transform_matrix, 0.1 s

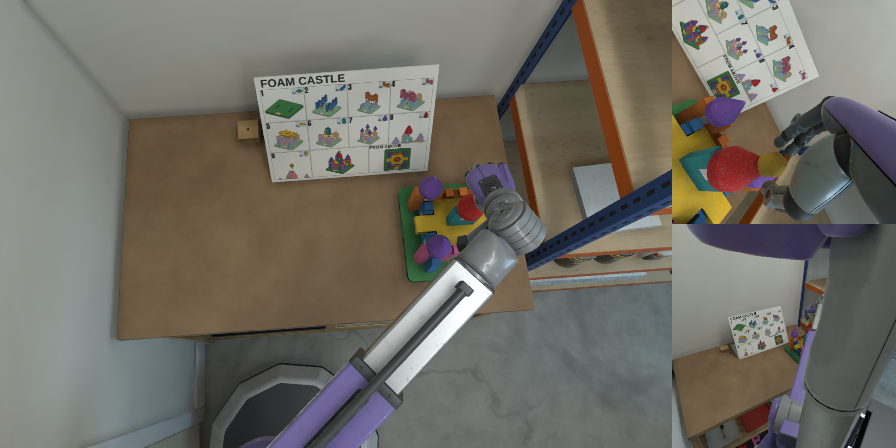R 375 -684 1112, -3 -34 -94, 99 -11 1, 38, tips 15 21 122, 24 74 123, 6 74 123, -9 31 79, -18 32 70. Base. Camera 212 -282 2004, 25 -12 -96, -44 -90 0
matrix: 0.107 0.994 -0.031 0.375 0.933 -0.111 -0.341 -0.684 -0.342 0.007 -0.940 1.112; gripper: 0.038; thumb: 0.015 0.021 0.122; index: 0.024 0.074 0.123; middle: 0.006 0.074 0.123; ring: -0.009 0.031 0.079; little: -0.018 0.032 0.070
base: 0.000 0.000 0.000

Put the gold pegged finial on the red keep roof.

matrix: 0.107 0.994 -0.031 0.375 0.933 -0.111 -0.341 -0.684 -0.342 0.007 -0.940 1.140; gripper: 0.055; thumb: 0.015 0.011 0.122; index: 0.024 0.084 0.123; middle: 0.006 0.084 0.123; ring: -0.009 0.031 0.078; little: -0.017 0.032 0.071
